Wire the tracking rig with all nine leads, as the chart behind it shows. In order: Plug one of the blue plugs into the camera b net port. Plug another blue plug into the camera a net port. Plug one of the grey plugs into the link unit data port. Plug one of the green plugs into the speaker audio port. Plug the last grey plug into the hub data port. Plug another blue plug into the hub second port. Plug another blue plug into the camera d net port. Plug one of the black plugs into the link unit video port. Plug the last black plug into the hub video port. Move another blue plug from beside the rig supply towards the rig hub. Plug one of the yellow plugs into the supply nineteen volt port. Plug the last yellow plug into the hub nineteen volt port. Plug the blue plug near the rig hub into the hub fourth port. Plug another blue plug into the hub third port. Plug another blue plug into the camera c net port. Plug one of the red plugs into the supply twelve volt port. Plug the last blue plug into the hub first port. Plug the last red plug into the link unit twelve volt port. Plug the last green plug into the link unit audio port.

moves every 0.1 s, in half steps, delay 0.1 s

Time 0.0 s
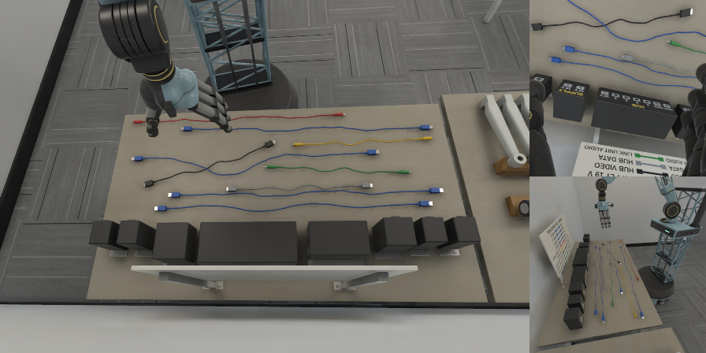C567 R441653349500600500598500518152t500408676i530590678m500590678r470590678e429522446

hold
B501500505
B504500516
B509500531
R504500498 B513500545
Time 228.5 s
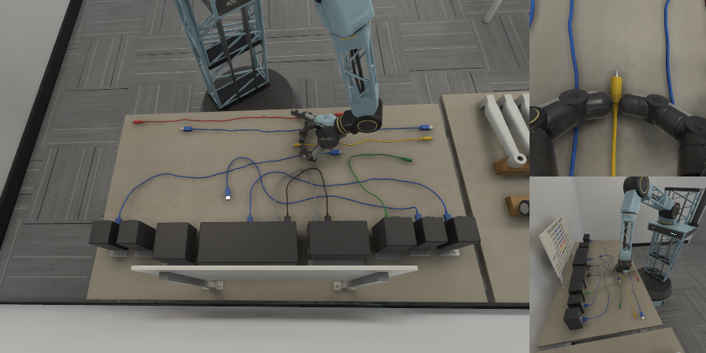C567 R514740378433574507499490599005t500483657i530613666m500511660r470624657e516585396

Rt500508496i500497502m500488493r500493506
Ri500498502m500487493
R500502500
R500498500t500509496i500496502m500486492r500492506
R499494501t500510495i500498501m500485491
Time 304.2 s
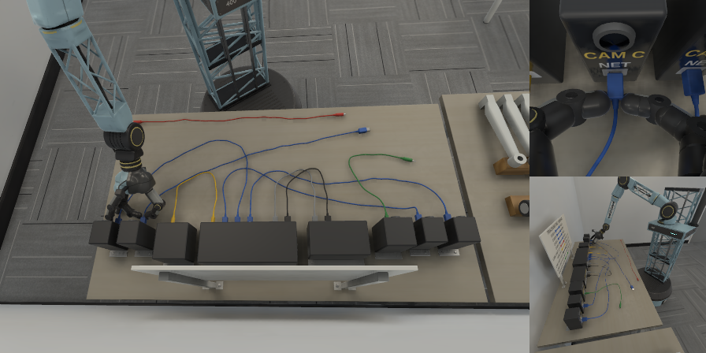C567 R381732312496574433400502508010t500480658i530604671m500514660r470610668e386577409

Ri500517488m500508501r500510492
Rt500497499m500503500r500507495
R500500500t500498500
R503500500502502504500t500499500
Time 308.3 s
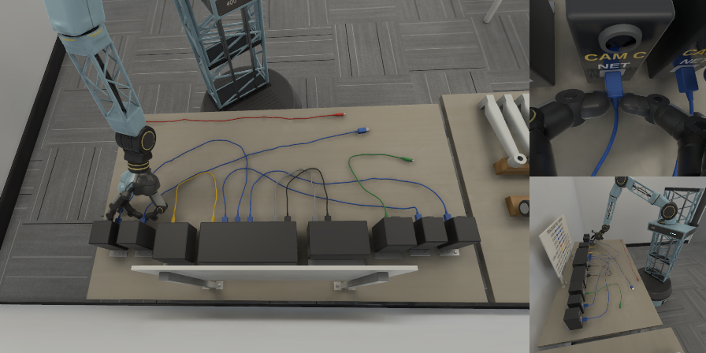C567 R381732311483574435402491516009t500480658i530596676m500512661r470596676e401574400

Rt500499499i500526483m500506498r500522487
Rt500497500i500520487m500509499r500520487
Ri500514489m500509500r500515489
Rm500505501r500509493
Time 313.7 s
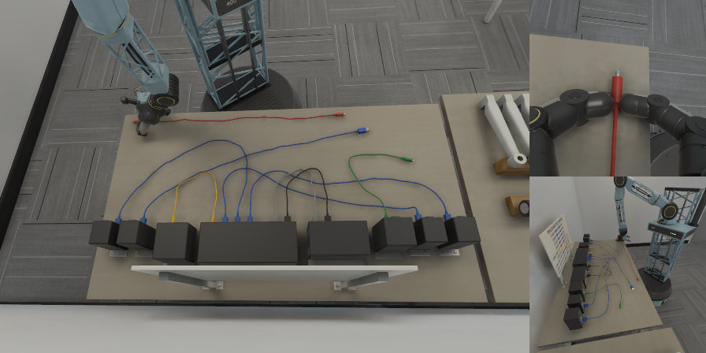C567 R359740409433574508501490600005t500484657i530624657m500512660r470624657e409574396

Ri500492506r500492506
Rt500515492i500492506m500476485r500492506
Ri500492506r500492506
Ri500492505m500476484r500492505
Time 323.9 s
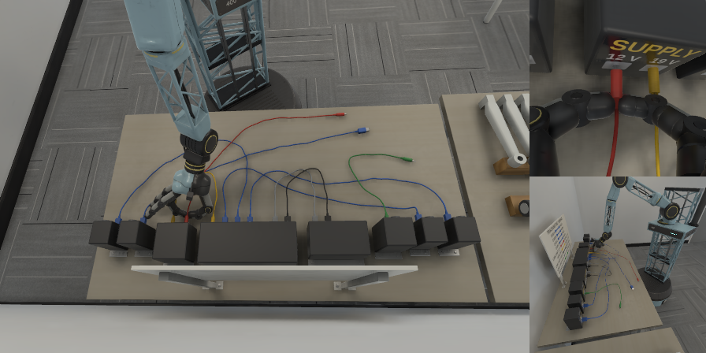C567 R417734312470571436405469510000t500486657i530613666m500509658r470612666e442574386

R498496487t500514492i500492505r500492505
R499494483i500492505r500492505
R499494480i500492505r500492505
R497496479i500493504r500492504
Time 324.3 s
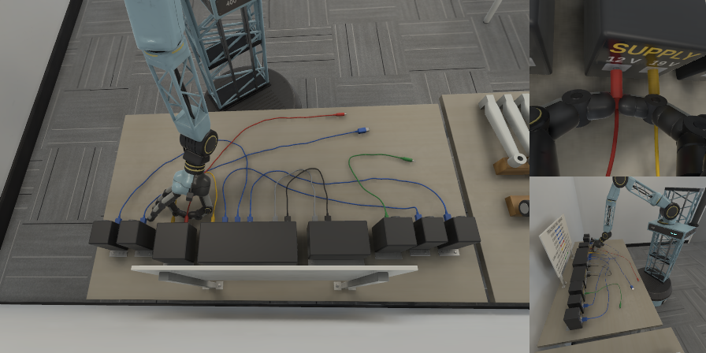C567 R417734311470571437405469510000t500486657i530603672m500509658r470603672e442574386

R498498485
R501498484
Ri500498500r500497501
R501498490
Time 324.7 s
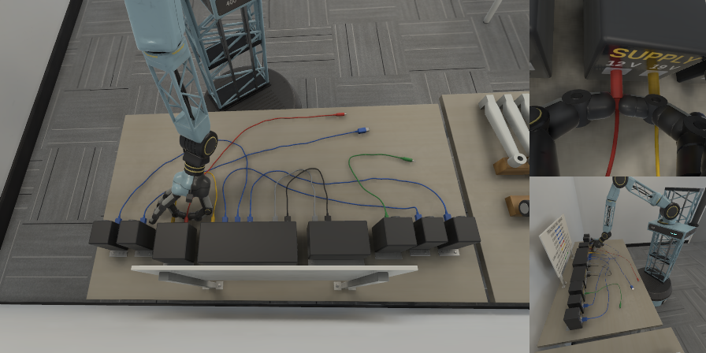C567 R417734310470571436405469510000t500486656i530598675m500510658r470596676e442574386

R501496496i500498500
R500496497
hold
hold
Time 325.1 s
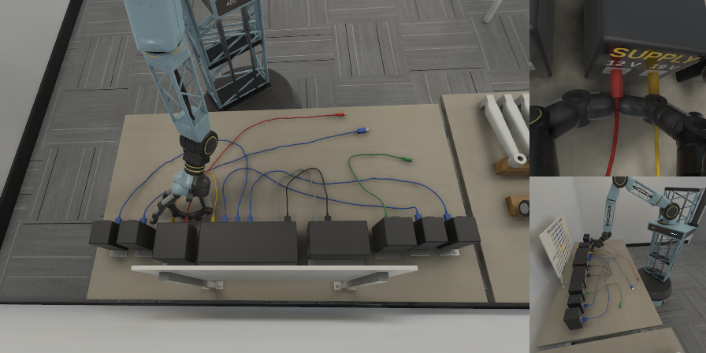C567 R417734311470571436405469510000t500486657i530595676m500509658r470594676e442574386

R498498496i500501500m500480487r500502499
Rt500507496i500511495m500489493r500512494
Rt500498500i500522487m500502499r500520489
Rt500493501i500521486m500509501r500523486
Ri500516489m500510502r500519487
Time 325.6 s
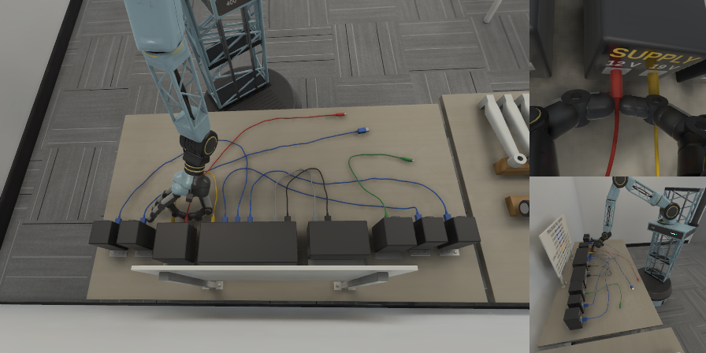C567 R417734311470571436405469510003t500485657i530610668m500511658r470609669e442574386

Rt500493502i500510492m500509502r500512490
Ri500506495m500503501
Rt500499500i500504497
R502498507t500499500i500503498m500501500
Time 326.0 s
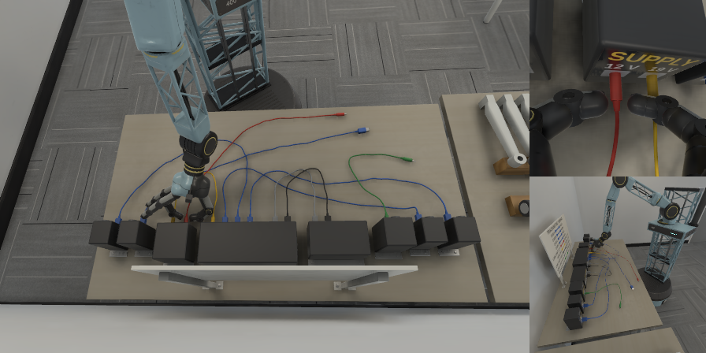C567 R417734310470571436405469511018t500478658i530624658m500520660r470624657e442574386

R504492522m500501500
R514482542
R533470562
R551460578500498500500
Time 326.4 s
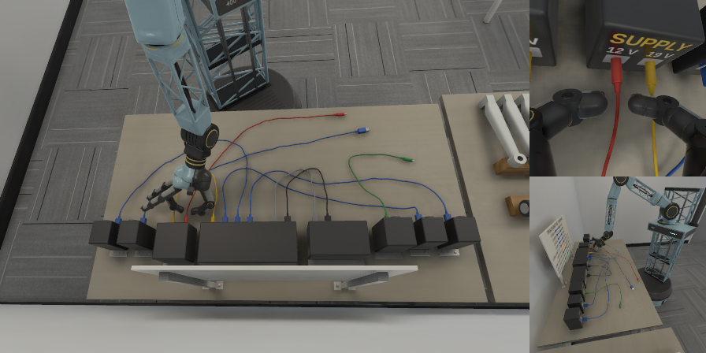C567 R419731317470571436405469511020t500478658i530625657m500521660r470624657e442571387

R557444583500496500500
R564440578500490500500
R586456566501478499500
R604476552501468496500
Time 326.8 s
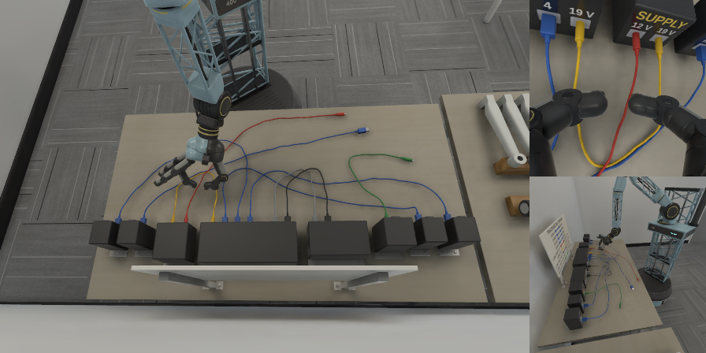C567 R433720334474571434405470505020t500478658i530625657m500521660r470624657e447558395

R609488546502464494500
R607490545501460493500
R609492543501458493500
R604496542501456493500
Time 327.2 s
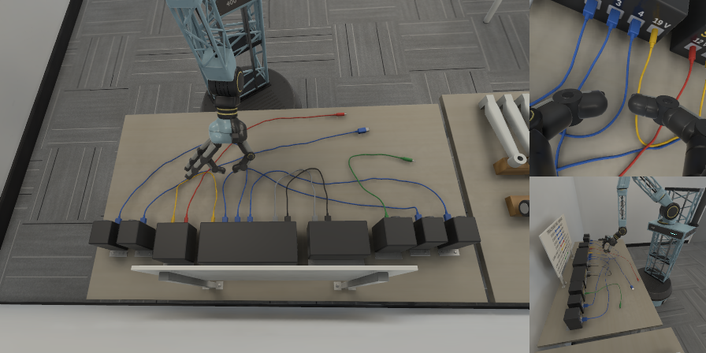C567 R457716345495572431406473478020t500478658i530625657m500521660r470624657e449552398

R604502542502454494500
R602506542504454493500
R603510541504452493500
R601512539504452493500
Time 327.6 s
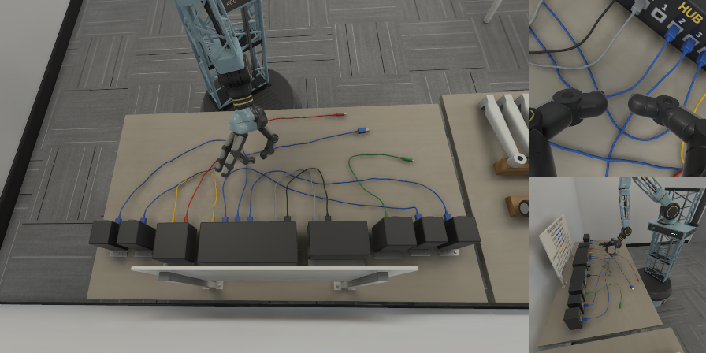C567 R480717354520573435418477448020t500478658i530625657m500521660r470624657e449552399

R600512541504452493500
R600512541504452493500
R600512541505452494500e498518487
R601512539507452495500e501520487
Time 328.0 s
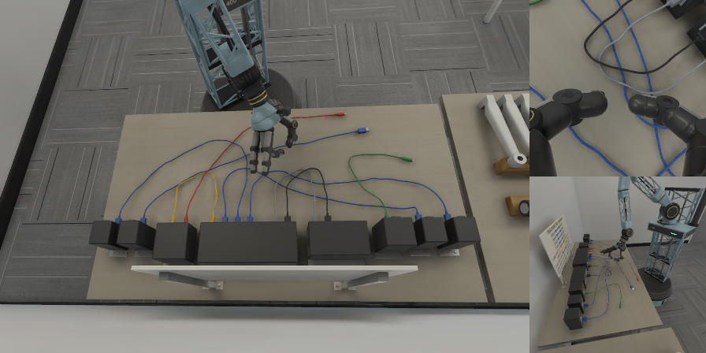C567 R503720363544573448440481422020t500478658i530625657m500521660r470624657e449555396

R603512541507454495500e501522484
R603512541505454494500e503528481
R604514542507454495500e503532479
R606516541505456497500
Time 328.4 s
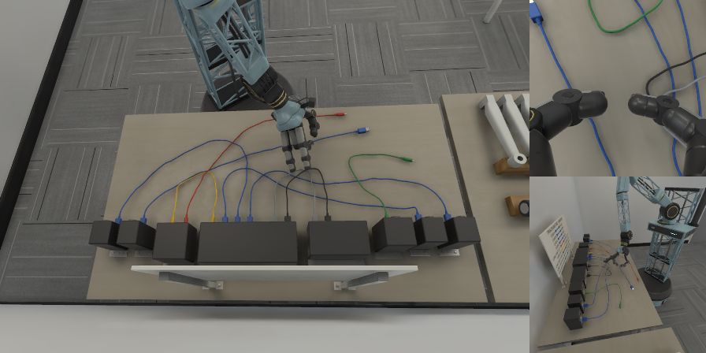C567 R529723374561574472473487405020t500478658i530625657m500521660r470624657e452561392

R607520542505458497500
R606522543505462497500
R597522541504468498500
R581518532503476500500
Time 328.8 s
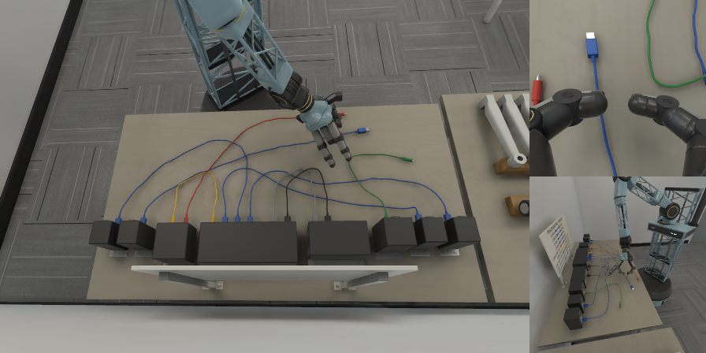C567 R549726383567574491498490401020t500478658i530625657m500521660r470624657e455568388

R558512522503484500500
R533506514503490500500
R513504506
hold
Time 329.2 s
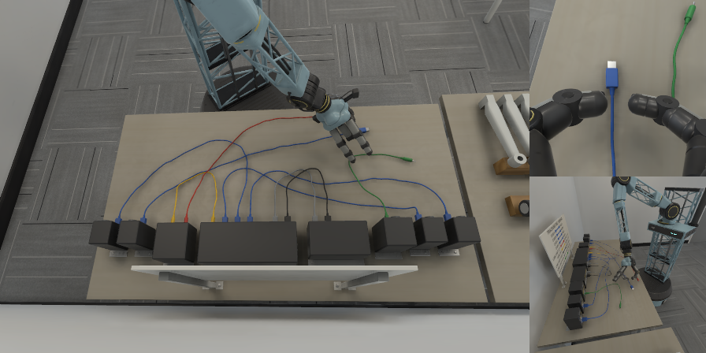C567 R560729388567574500509492401020t500478658i530625657m500521660r470624657e459575384

hold
hold
hold
R506506500
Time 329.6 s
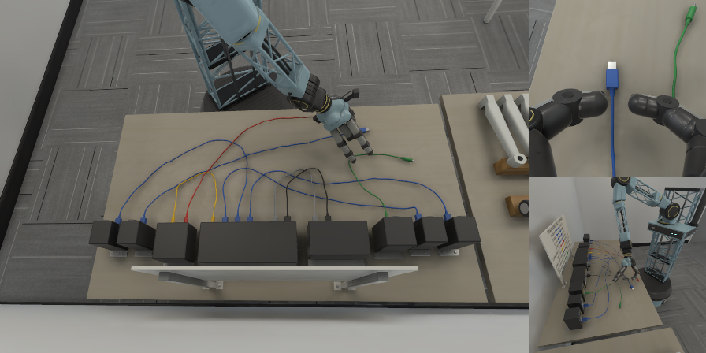C567 R560729388567574500509492401020t500478658i530625657m500521660r470624657e459576384

R510516501499502499500
R517530502
R523538504500504500500
R519540503
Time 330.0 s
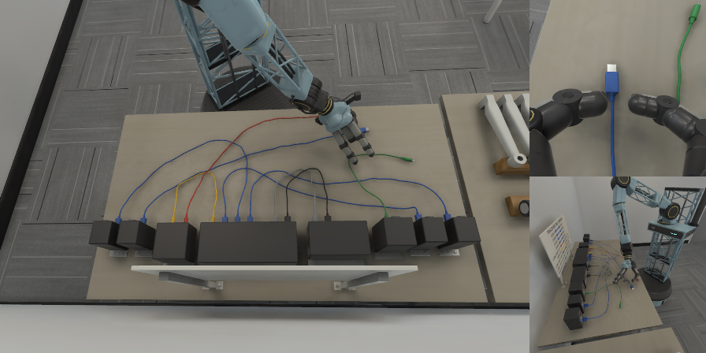C567 R563734388568573499508491401020t500478658i530625657m500521660r470624657e463579383

R511534502497502500500e544522496
R504526501e530514497
R501516501e515510498
Rr500501500e506504500
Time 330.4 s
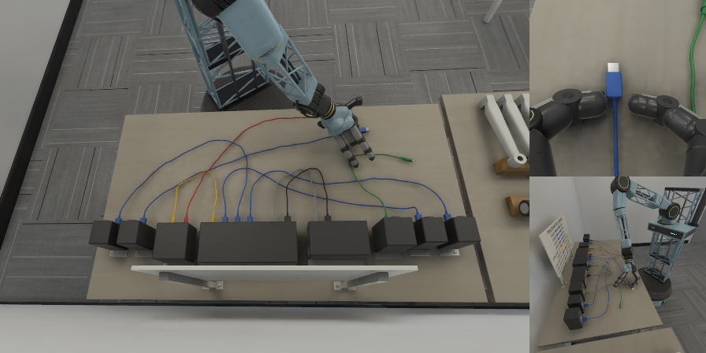C567 R565740388568573497506490401020t500478658i530625657m500521660r470625656e471584381

hold
Rr500498502
Rt500501501m500498500
Rt500504501m500495500r500498502
Rm500495500
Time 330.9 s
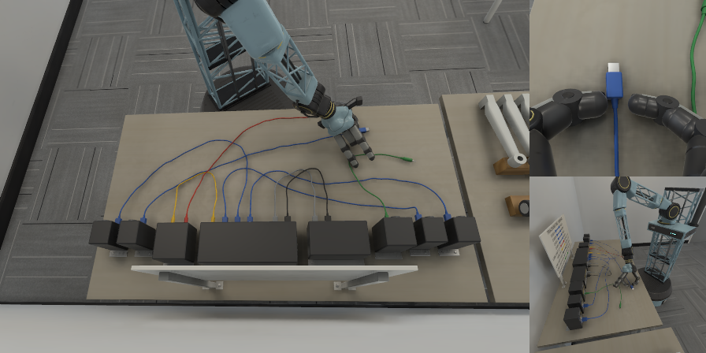C567 R565740388568573497506490401019t500478657i530625657m500520660r470626655e473584382

Rt500504500m500495500
Rt500504500m500495500
Rm500495500
Rt500499500m500499499
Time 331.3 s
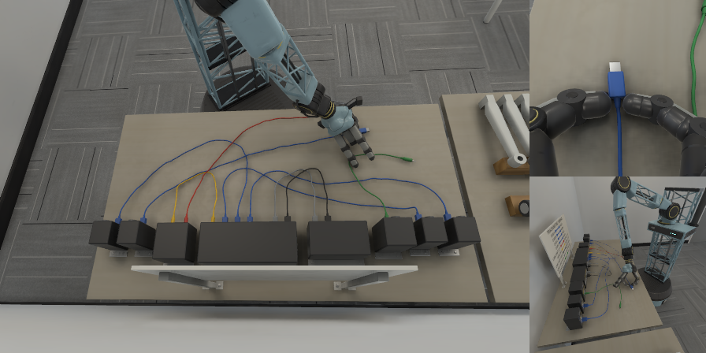C567 R565740388568573497506490401010t500482658i530625657m500515661r470626655e473584382

Rt500504497i500498502m500490494r500496503
Rt500510494i500494505m500482488r500493506
Rt500514491i500491508m500477484r500492507
Ri500492507
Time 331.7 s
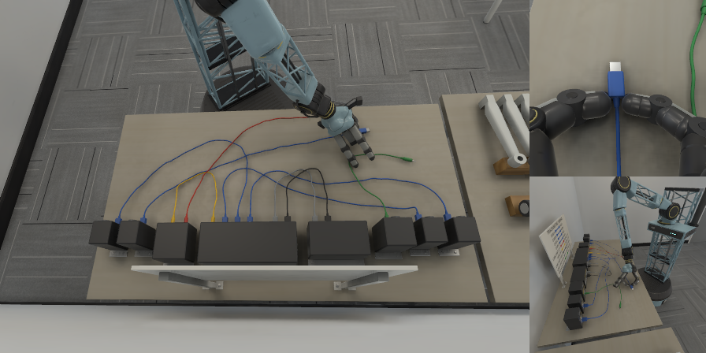C567 R565740388568573496506489401010t500481658i530623659m500514660r470625656e473584382

Rt500516491i500492506m500476485
Ri500492506r500493506
Ri500494504r500493506
Ri500498501r500493506
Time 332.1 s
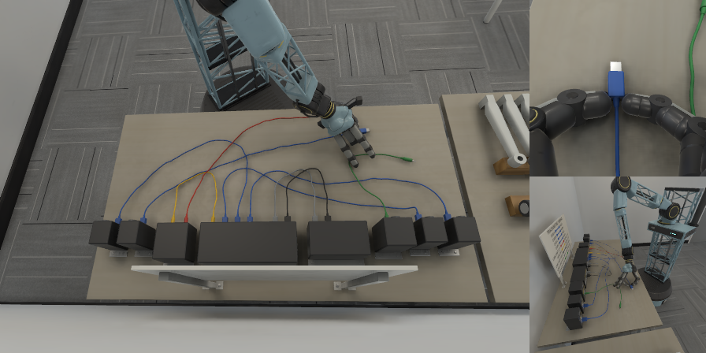C567 R565740388568574496506489401009t500482658i530610669m500514660r470624658e473583382

hold
hold
R500500500m500475484r500492507
R500496500
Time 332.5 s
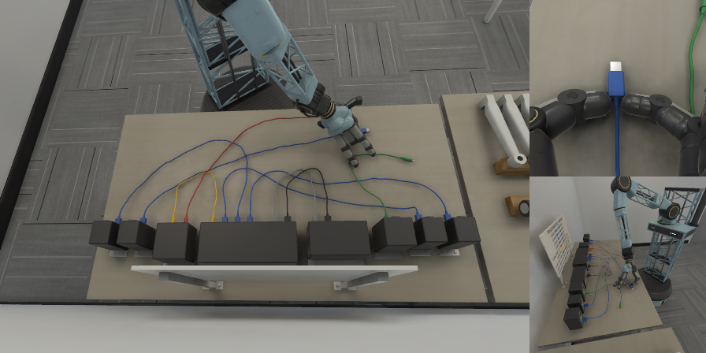C567 R565740388568574496506489401009t500482658i530603673m500514661r470623658e474583382

R500490503r500491507
R500484503t500516490i500505497m500476484r500490508
R497476500r500490507
R490466494503502500500
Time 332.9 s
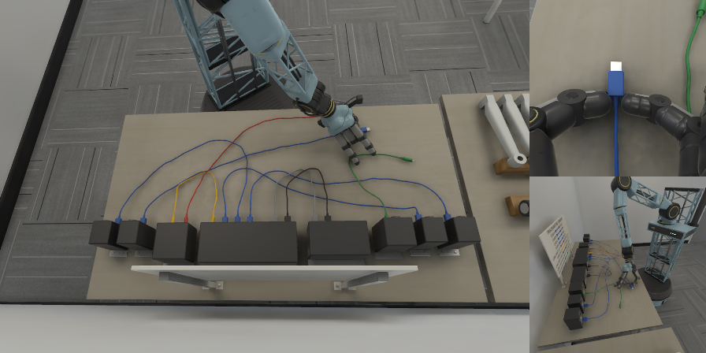C567 R565738388568574496506489401009t500481659i530604673m500514661r470613666e472581383

R470454476503514500500t500513492i500501499m500481488r500497502e471454517
R448450459503526500500t500510494i500499501m500486492r500494504e470440524
R432458447501536499500t500509495m500487493r500494503
R421472441501540499500t500510493i500498501m500485491r500498501
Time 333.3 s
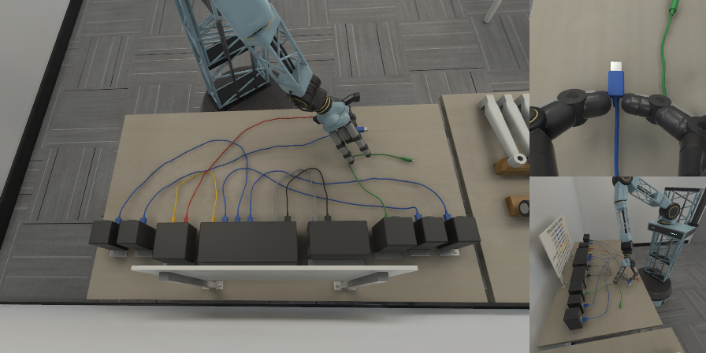C567 R558729383567574490496491401009t500481659i530606671m500514661r470607671e466572386

R421484438501542499500t500512493i500499500m500483490
R424488441501544499500t500513492m500480488r500498501
R424490441503546500500t500515491i500498501m500478486r500497501
R427490443503548500500t500516489i500496502m500476484
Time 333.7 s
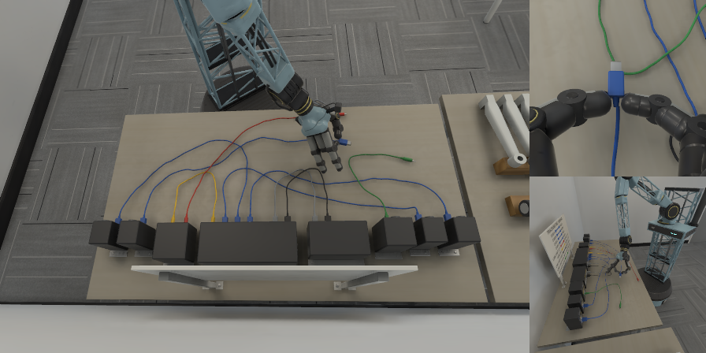C567 R541724369562573471464493407009t500481659i530605672m500514661r470604672e460565390

R427492443500548500500i500495503r500498501e511480512
R429492445500548500500r500496502e513482512
R429492445500548500500i500497501e513484512
R429490445500548500500e515486510
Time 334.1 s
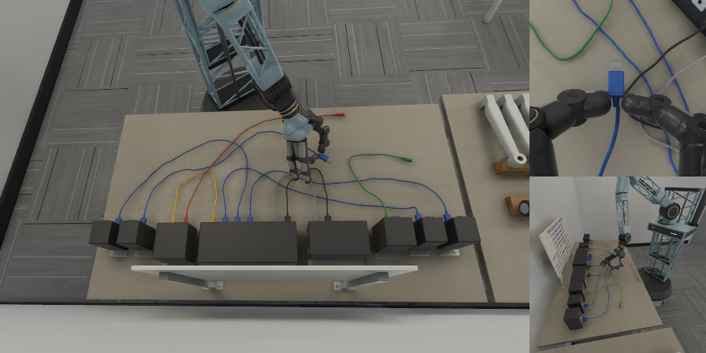C567 R523722355547573450431496428009t500481659i530600674m500514661r470599675e459560393

R429490445500548500500e515486510
R429490445500548500500i500497501r500498501e516488509
R427492443499546499500e516490506
R427492441499546499500
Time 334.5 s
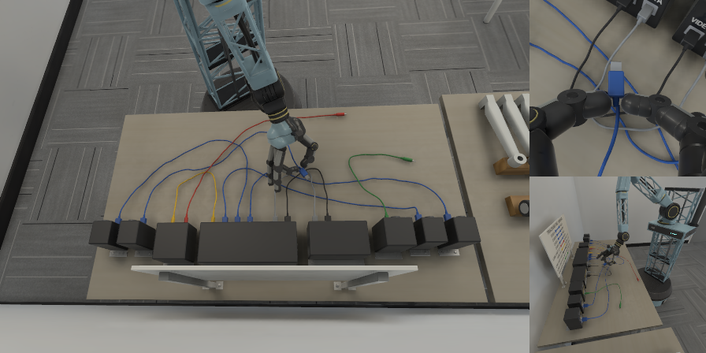C567 R506720342527573438410497457009t500481659i530597675m500514661r470597676e461557395

R423494437500546500500
R420498437500544500500
R421506435500540500500
R427518435500536500500
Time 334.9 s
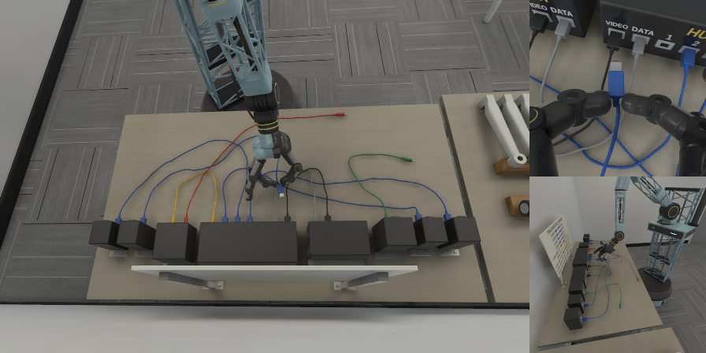C567 R491719330509573432401499485009t500481659i530596676m500514661r470596676e461557395

R453540448499524501500
R484560464499510501500
R500554479
R501534487
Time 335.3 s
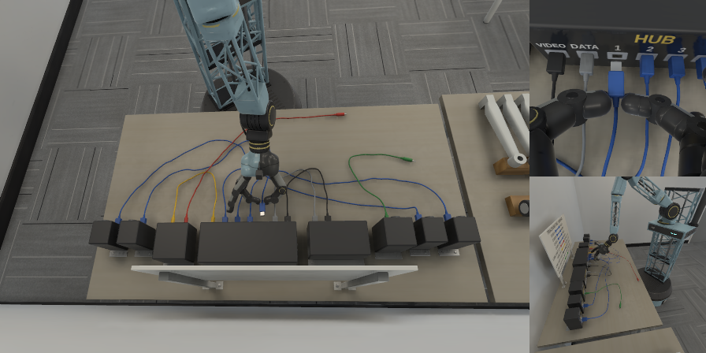C567 R480727319497573432400499503009t500481659i530596676m500514661r470596676e462565390

R500514492
R501504490t500513491i500497501m500481488r500499500
Rt500510494i500495502m500486493r500497501
Rt500509495i500497501m500487493
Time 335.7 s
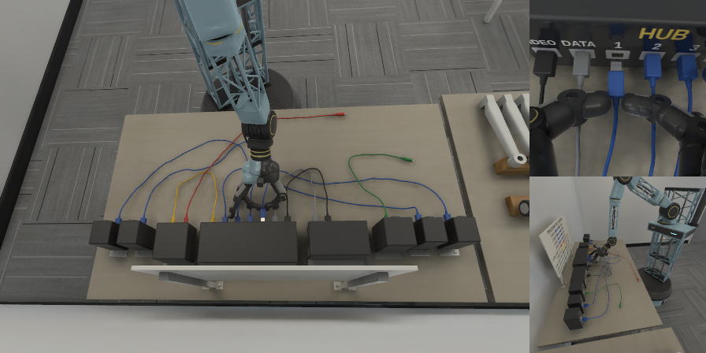C567 R480731316497573431400499503009t500481659i530595676m500514661r470595676e462570387

Ri500499500
Ri500501500
R500500500i500502499r500501499
R500500497500504503500
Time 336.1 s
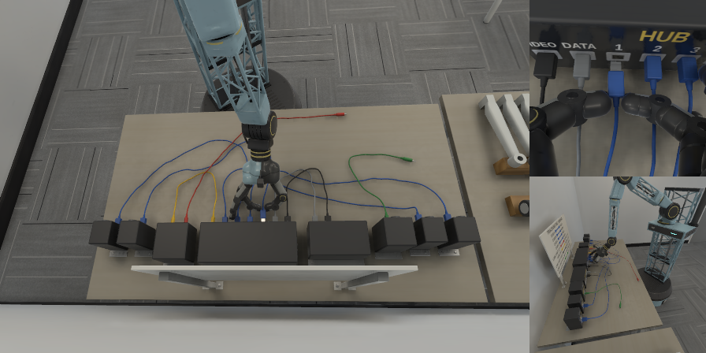C567 R480731316497573431400499503009t500481659i530593677m500514661r470593677e462570387

R498502493502506504500
R500502494502506504500i500501500m500485492
R500500494m500487493
R500498492
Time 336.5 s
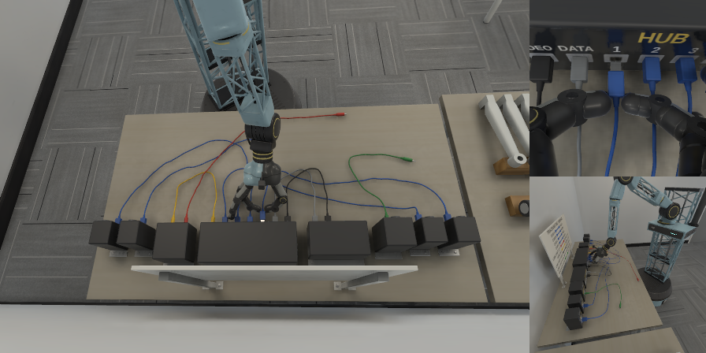C567 R480732315493573432400497507009t500481659i530595676m500514661r470594676e466570387

R500500492500502500500
R500500492500500500500
R500500492
R498500490m500485492
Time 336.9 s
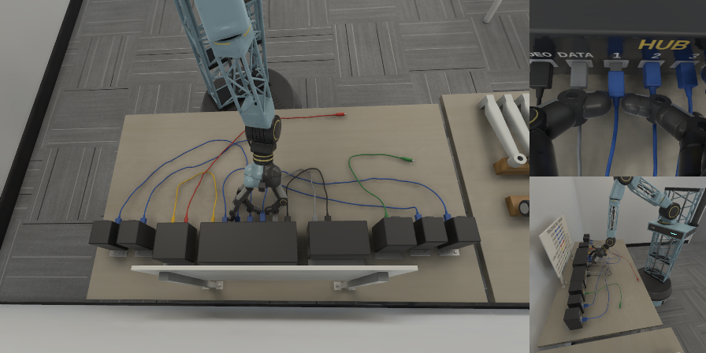C567 R480731313493573432400497506009t500482658i530595676m500514661r470594676e466570387

R499500489t500511494m500483490
R499500489500502500500t500512493m500481488
R499500489500504500500t500514492m500478486
R498500493t500515491m500476485
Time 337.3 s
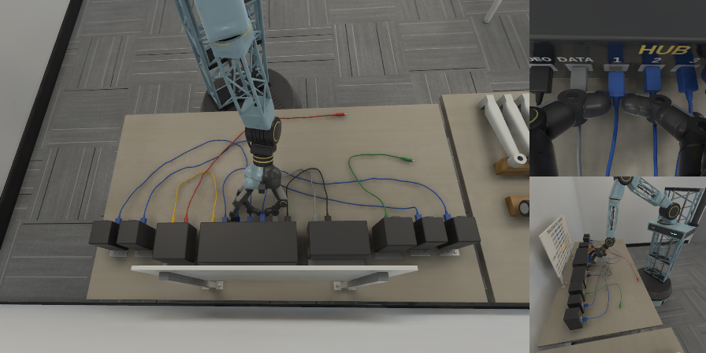C567 R480731312493573432400497507009t500482658i530595676m500514661r470594676e467570387

R498500496t500517490m500474483
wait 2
Rt500515491i500503499m500477485r500503499
Rt500507495i500514492m500488492r500513493
Rt500499499i500521488m500502498r500525485
